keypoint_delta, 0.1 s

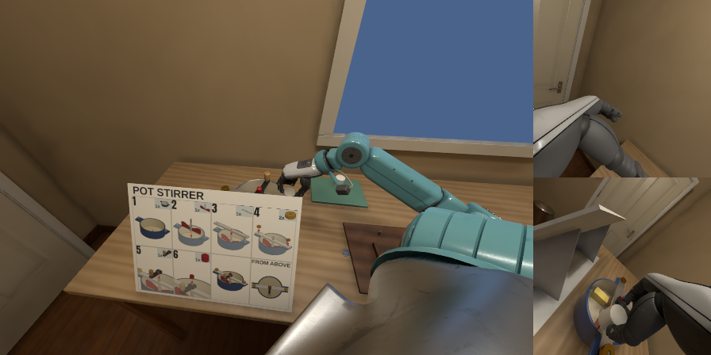R 70 399 404, -13 98 13, -94 -16 29, 19, tips 15 23 124, 15 69 125, 6 44 67. L -431 30 179, 56 45 70, 77 3 -64, 96, tips 15 12 123, 21 -106 124, 4 -106 125. Base. Head -40 40. Camera 553, 0 64 76, 100 0 0

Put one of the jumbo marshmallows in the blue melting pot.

R454510510475496504502500487t500505499i500495499m500500500 L500500500
